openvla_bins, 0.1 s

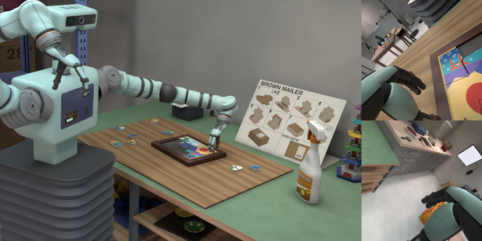R -283 -80 1255, -5 95 32, 90 18 -40, 81, tips 13 -10 103, 18 89 104, 3 90 105. L 149 122 2181, -5 95 32, 46 -26 85, 49, tips 12 -9 105, 18 -70 105, 4 -70 106. Base. Camera 874, 5 -95 -32

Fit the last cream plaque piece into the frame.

128 128 128 128 128 128 255 128 128 128 128 128 128 128 128 128 131 130 125 129 115 125 156 128 128 128 128 128 128 128 128 128 128 128 128
